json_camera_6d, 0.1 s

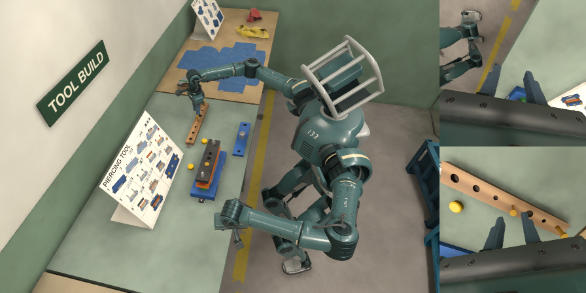R -123 -192 1565, 2 68 73, -45 -65 61, 30. L 38 291 1060, 0 46 89, -100 4 -2, 42. Base. Camera 1122, -2 -67 -74
{"right": {"position": [-0.123, -0.192, 1.565], "rotation": [-0.892, 0.341, -0.296, -0.452, -0.650, 0.611], "gripper": 0.030}, "left": {"position": [0.038, 0.291, 1.060], "rotation": [0.044, 0.887, -0.460, -0.999, 0.041, -0.017], "gripper": 0.042}, "base": [0.000, 0.000, 0.000]}

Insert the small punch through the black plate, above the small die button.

{"right": {"position": [-0.122, -0.188, 1.569], "rotation": [-0.893, 0.340, -0.296, -0.450, -0.653, 0.609], "gripper": 0.030}, "left": {"position": [0.038, 0.291, 1.060], "rotation": [0.044, 0.887, -0.460, -0.999, 0.041, -0.017], "gripper": 0.042}, "base": [0.000, 0.000, 0.000]}
